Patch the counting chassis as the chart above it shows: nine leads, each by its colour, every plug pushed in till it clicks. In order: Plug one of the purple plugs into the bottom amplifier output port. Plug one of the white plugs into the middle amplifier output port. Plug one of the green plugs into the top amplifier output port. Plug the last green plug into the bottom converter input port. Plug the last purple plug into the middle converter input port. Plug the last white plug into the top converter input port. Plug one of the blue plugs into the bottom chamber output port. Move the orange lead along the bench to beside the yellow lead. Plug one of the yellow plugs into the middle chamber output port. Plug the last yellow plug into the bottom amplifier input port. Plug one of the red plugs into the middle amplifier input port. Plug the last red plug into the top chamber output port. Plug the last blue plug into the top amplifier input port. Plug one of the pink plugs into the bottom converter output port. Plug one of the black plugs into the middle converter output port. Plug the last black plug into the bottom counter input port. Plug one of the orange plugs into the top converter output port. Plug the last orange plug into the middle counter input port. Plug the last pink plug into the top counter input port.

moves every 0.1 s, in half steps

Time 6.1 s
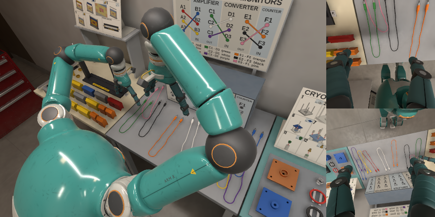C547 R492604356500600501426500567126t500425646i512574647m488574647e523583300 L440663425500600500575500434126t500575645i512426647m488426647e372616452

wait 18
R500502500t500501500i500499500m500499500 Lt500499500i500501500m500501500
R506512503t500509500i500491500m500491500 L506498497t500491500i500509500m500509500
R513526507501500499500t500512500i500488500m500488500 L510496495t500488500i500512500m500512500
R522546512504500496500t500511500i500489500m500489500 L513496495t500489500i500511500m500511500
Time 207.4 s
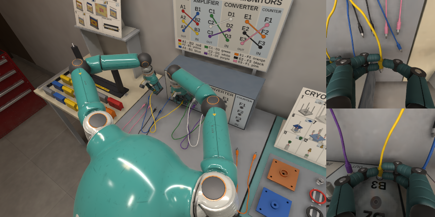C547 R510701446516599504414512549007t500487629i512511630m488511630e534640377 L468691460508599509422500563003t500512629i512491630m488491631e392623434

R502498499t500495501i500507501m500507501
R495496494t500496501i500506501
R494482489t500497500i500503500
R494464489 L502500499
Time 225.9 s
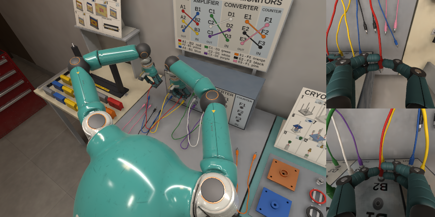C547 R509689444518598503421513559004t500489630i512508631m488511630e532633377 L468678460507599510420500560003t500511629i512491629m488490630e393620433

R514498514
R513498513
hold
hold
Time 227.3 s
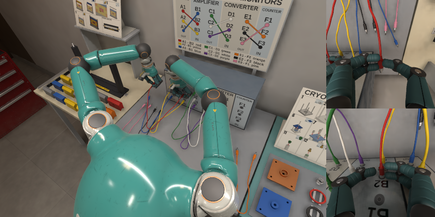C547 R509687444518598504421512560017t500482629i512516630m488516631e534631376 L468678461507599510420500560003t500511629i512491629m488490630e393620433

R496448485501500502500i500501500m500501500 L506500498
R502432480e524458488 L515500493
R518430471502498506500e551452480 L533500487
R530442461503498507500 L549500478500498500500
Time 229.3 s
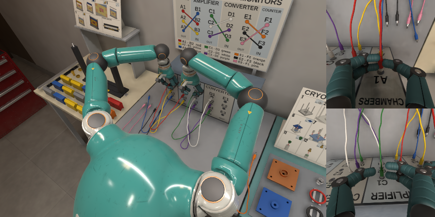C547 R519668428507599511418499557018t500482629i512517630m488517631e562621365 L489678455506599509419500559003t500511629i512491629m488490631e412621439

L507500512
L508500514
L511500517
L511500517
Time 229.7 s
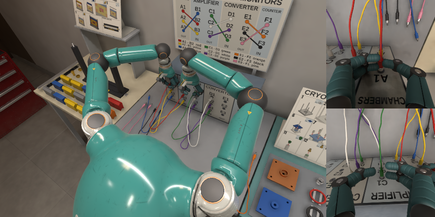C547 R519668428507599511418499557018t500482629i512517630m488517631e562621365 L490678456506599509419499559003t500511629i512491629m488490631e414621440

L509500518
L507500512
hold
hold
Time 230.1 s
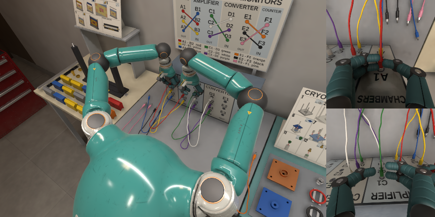C547 R519668428507599511418499557018t500482629i512517630m488517631e562621365 L491678457506599509419499559003t500511629i512491629m488490631e414622440

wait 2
L506500511t500487492i500510495
L505500509t500491495i500506497m500508496
L503500507t500499498i500499499m500500498
L501500504t500505501i500493501m500494500
L501500502t500506501i500493501m500494500
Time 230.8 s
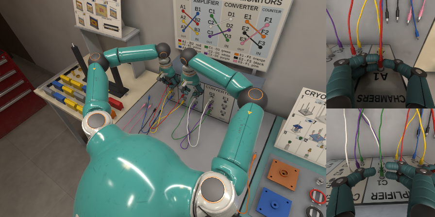C547 R519668428507599511418499557018t500482629i512517630m488517631e562621365 L491678457506599510419499559009t500514629i512488630m488487630e414621440

L498496497i500494501m500495500
R500500500 L494486492t500504500i500496501m500496500
R497500502 L489476493500498500500t500502500m500498500
R485500510 L479472499500492500500t500501500i500499500
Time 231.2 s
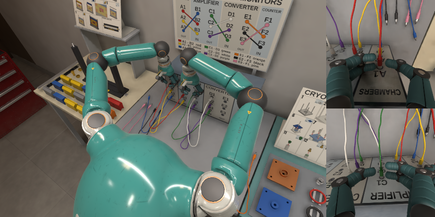C547 R519668428507599511418499557018t500482629i512517630m488517631e562621365 L489675456506599510418499558018t500518629i512483631m488483630e413620439

R471500518 L464474506500486500500
R454502529 L447482520499478498500
R442502539 L438496531500470497500
R434502542499500498500e417494531 L432518539500466497500e442500482
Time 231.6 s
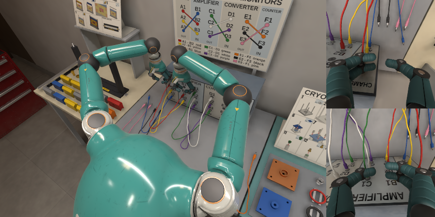C547 R510669434507599510418500557018t500482629i512517630m488517631e551622370 L479672460506599511410500544018t500518630i512483631m488483630e403619437

R432500544 L432534539500468497500
R432500544 L430546538499468498500
R435498544 L432556539500466497500
R442502539 L439566536500470497500
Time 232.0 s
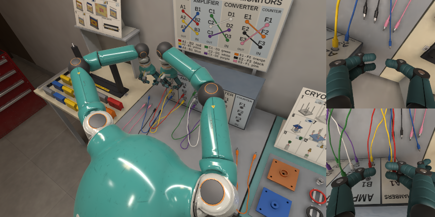C547 R494668445507599509418501557018t500482629i512517630m488517631e530622375 L462683469505599512402503518018t500518630i512483630m488483630e392622433

R451500534 L448570528500476497500
R469500522 L467574519499484498500
R482500512 L480574511500490500500
L494560505
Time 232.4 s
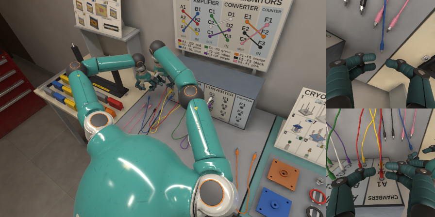C547 R487669449507599510418500557018t500482629i512517630m488517631e513623376 L455699473504599512400503507018t500518630i512483630m488483630e388626432

R500500503 L500540500e505504503
L502520499
hold
hold
hold
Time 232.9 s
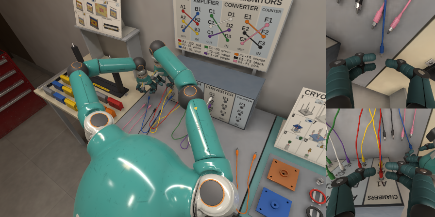C547 R488669449507599510418500557018t500482629i512517630m488517631e512623375 L455703473504599512400503507018t500518630i512483630m488483630e389627433

L499506498
L500514497
L499524496
L498530494499502498500
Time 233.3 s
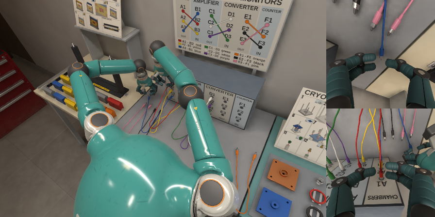C547 R488669449507599510418500557018t500482629i512517630m488517631e512623375 L455707472504599512400503507018t500518630i512483630m488483630e389628433

L498534494
L499532496
L500524497
L500516497
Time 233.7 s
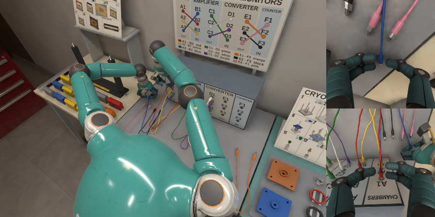C547 R488669449507599510418500557018t500482629i512517630m488517631e512623375 L455713471505599512400504508018t500518630i512483630m488483630e389630434

hold
hold
hold
L500502500
L500506500
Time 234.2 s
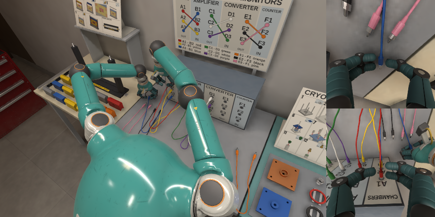C547 R488669449507599510418500557018t500482629i512517630m488517631e512623375 L455714471505599512400504508018t500518630i512483630m488483630e389630434

L500510500
L500510500
L500510500501500502500
L501510502
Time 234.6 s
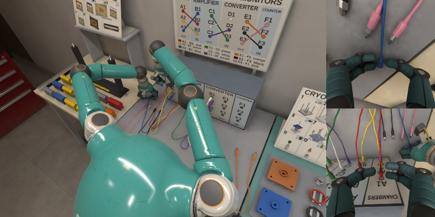C547 R488669449507599510418500557018t500482629i512517630m488517631e512623375 L455715471505599512400504508018t500518629i512483630m488483630e390631434

L500500500500500500500
hold
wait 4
Lt500497500i500502500m500502500
Lt500495500i500504500m500505500
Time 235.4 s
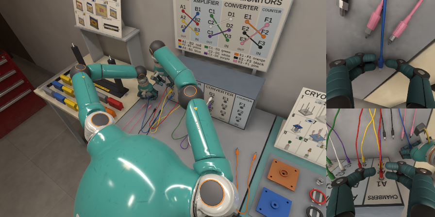C547 R488669449507599510418500557018t500482629i512517630m488517631e512623375 L455715471505599512400504508017t500518629i512483630m488483630e390631434

Lt500495500
Lt500496500i500504500m500505500
Lt500497500i500504500m500505500
Lt500497500i500504500m500505500
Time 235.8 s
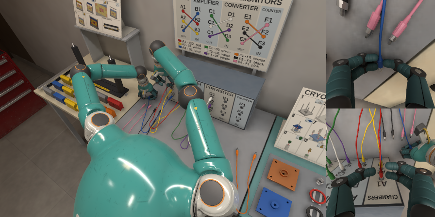C547 R488669449507599510418500557018t500482629i512517630m488517631e512623375 L455715471505599512400504508008t500513630i512488630m488488631e390631434

Lt500502500i500504501m500499500
Lt500499499i500501500m500501499
Lt500494495i500504497m500506496
Lt500488492i500507495m500510494
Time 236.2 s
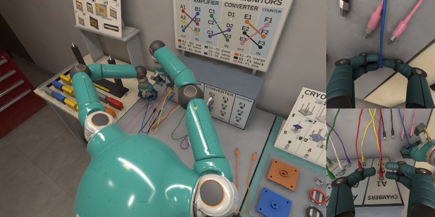C547 R488669449507599510418500557018t500482629i512517630m488517631e512623375 L455715471505599512400504508006t500513629i512490630m488489630e390631434

Lt500487491i500509494m500511494
Lt500487492i500510495m500511494
hold
L500502500
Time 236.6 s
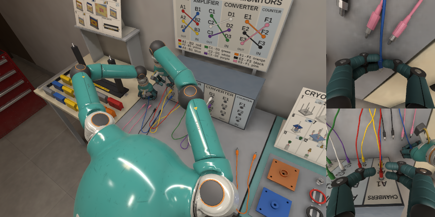C547 R488669449507599510418500557018t500482629i512517630m488517631e512623375 L455715471505599512400504508004t500511628i512491629m488490630e390631434

L500502500498500501500m500512494
hold
hold
L500496500
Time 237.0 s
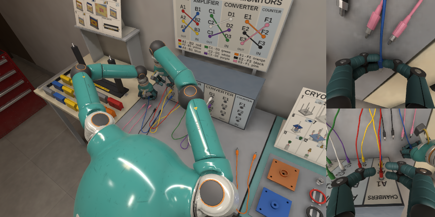C547 R488669449507599510418500557018t500482629i512517630m488517631e512623375 L455716471504599511400503508004t500511629i512491630m488490630e390631434

L500488500
L501476502
L500466500
L500466500
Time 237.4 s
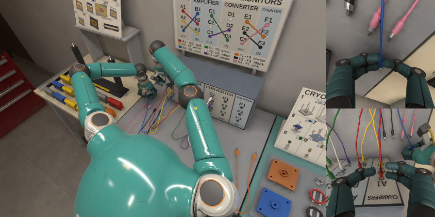C547 R488669449507599510418500557018t500482629i512517630m488517631e512623375 L455712471504599512400503508004t500511629i512491630m488490630e389629434

L500474500
L500486500
hold
hold
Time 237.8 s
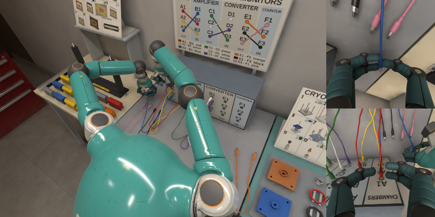C547 R488669449507599510418500557018t500482629i512517630m488517631e512623375 L455707471504599511400503508004t500511629i512491630m488490630e389628433

L500484500
L500466500
R503500498 L502442499501502502500
R506500495 L508422494501504502500
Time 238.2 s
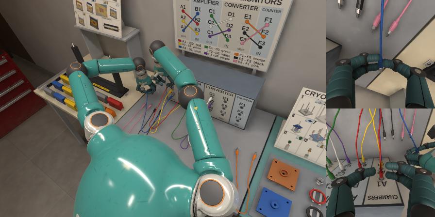C547 R488669449507599510418500557018t500482629i512517630m488517631e513623376 L455700471504599512400503508004t500511629i512491630m488490630e388626432

R520498487 L522414485500506500500
R535498477 L535418477498510501500
R552500466 L552426469500516503500e530476509
R563500454 L566434460501522502500
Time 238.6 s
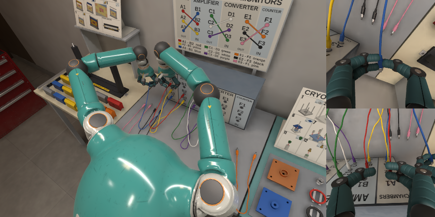C547 R495668444508599510418500557018t500482629i512517630m488517631e529622375 L463682466504599512401502516004t500511629i512491630m488490630e391622433

R570500449 L571444454501524502500
R573500447e606494472 L574454451500524503500
R577498446 L580468449500526503500
R582498442 L583484447501528502500
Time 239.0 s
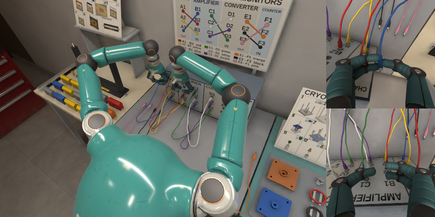C547 R508668434507599511418500557018t500482629i512517630m488517631e553622369 L477673458505599511405501532004t500511629i512491630m488490630e403619437

R583498441 L584496445500528500500e572490514
R582500442 L584504445498526501500
R574500449 L575518453500524500500
R563500457 L564530459500520500500
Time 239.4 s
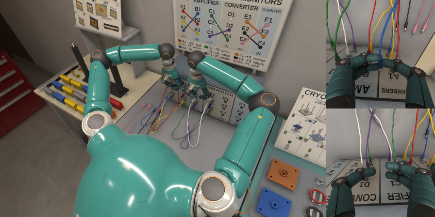C547 R528668420507599511418500557018t500482629i512517630m488517631e572623358 L497673445506599510415500552004t500511629i512491630m488490630e419618440

R543498471 L544530472500514500500
R525500483 L526526484500508500500
R511500491 L511516494500504500500
hold
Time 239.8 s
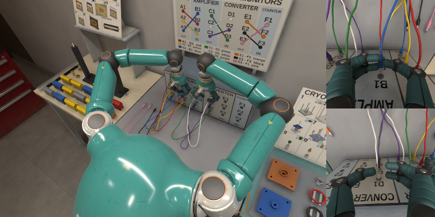C547 R535668416507599510418500557018t500482629i512517630m488517631e578623353 L504679441507599510419499559004t500511629i512491630m488490630e426621440

hold
hold
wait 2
L501500502
L504500505500498500500
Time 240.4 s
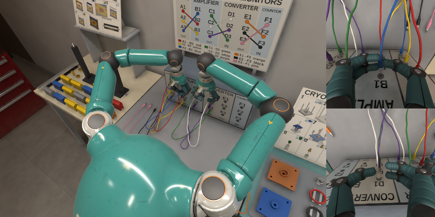C547 R535668416507599510418500557018t500482629i512517630m488517631e577623353 L504679441507599510419500558004t500511629i512491630m488490630e426621440

L506498508500496500500
L507498512
L508498514500498500500
L507500512
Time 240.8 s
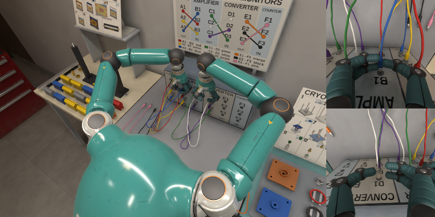C547 R535668416507599510418500557018t500482629i512517630m488517631e577623353 L506678443507599510418500557004t500511629i512491630m488490630e428621440

L507500512
L507500512
L508500514
L511500517
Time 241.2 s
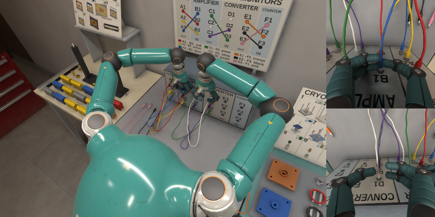C547 R535668415508599510418500557018t500482629i512517630m488517631e577623353 L507678445506599510418500557004t500511629i512491630m488490630e429622440

L511500517
L509498518
hold
hold
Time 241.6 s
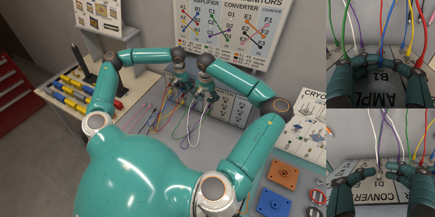C547 R535668415508599510418500557018t500482629i512517630m488517631e577623353 L507678446506599510418499557004t500511629i512491630m488490630e430622441

hold
L505500509t500487492
Lt500491494i500506496m500508495
R501502502 L502500506t500499498i500499499m500500498
L501498504t500505501i500494501m500495500
L500498500t500506501i500493501m500494500
L498496497t500506501i500494501m500494501
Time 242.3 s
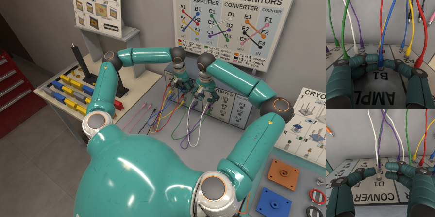C547 R535668416507599510418500557018t500482629i512517630m488517631e577623353 L508678446507599510418500557011t500515629i512487630m488487630e429622441

R498500501 L493486491i500496501
R496500501 L487476487i500498500e489482496
R484500502501498502500e492494506 L471472482499498498500e468478495
R469500507 L451474480
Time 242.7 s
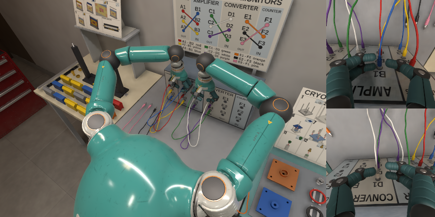C547 R534668416507599510417500556018t500482629i512517630m488517631e577623354 L504674443507599510417500556018t500518629i512483631m488483631e426619440

R453502512500498503500 L430484477498498497500
R442504513 L413496475495498494500
R437502514501498502500 L406508472495498494500
R434500514501496502500 L404516472496498495500
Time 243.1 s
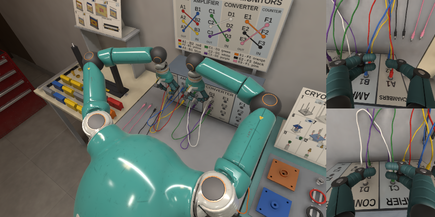C547 R523669418505599510417499556018t500482629i512517630m488517631e570623360 L489672438510599508417504555018t500518629i512483631m488483631e406618437

R434502514501496502500 L406524472496498495500
R437504514501496502500 L410532474495498494500
R442502513e459494522 L416536478495498494500
R448502511501498502500e463492517 L424536479496498495500
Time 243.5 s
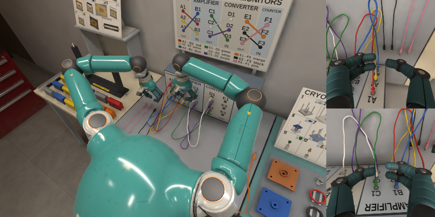C547 R508669422504599511415497553018t500482629i512517630m488517631e560622366 L467679432515599506416510553018t500518629i512483631m488483631e384620428

R461502508501498502500 L443528484
R477502506 L466516489499500498500
R490502503 L483508495
hold
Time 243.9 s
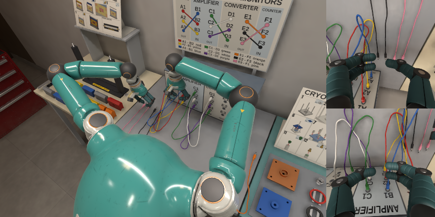C547 R502670423503599512415497552018t500482629i512517630m488517631e556622368 L458683429517598505416512553018t500518629i512483631m488483631e374619421

hold
hold
B500502500
B500508500
B500515500
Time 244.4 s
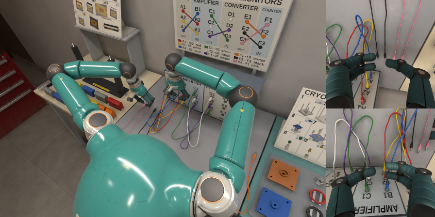C547 R501669424503599512415496552018t500482629i512517630m488517631e555622369 L458683430517598505416512553018t500518629i512483631m488483631e373619422

L497502502 B501523500
B501528500
L498502501 B501531500
B500530500
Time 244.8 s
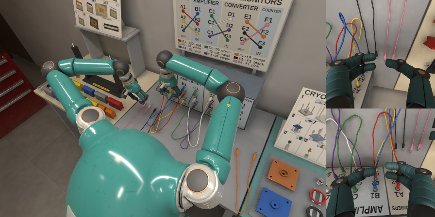C547 R492670431503599512415497552018t500482629i512517630m488517631e545622375 L448683437517598505416512553018t500518629i512483631m488483631e364619429

B500527499
B500522499
B501516500
B501508500
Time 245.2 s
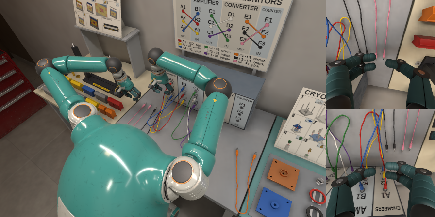C547 R483670436504599512415497553018t500482629i512517630m488517631e537622381 L439683442517598505416512553018t500518629i512483631m488483631e356619434

hold
hold
hold
hold
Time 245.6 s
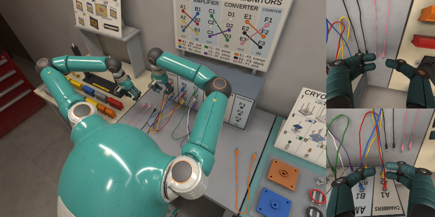C547 R483669436503599512415497553018t500482629i512517630m488517631e537622381 L440683442517598505416512553018t500518629i512483631m488483631e356619435

hold
hold
hold
L505510506
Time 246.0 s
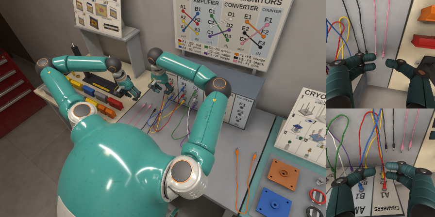C547 R483670437503599512415497553018t500482629i512517630m488517631e537622381 L440683443517598505416512553018t500518629i512483631m488483631e356619435

L510524515
L518544529
R499500498 L524556540
L528562542
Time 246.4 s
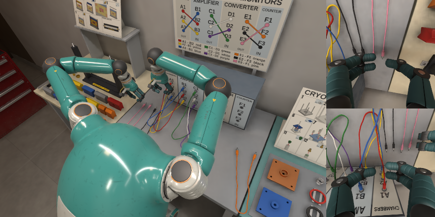C547 R483670436503599512415497553018t500482629i512517630m488517631e537622381 L444693449517599504416512553018t500518629i512483631m488483631e360622439

R497500500 L526562538500500500500
L519548531
R499498498 L513530520500500500500
L508514509
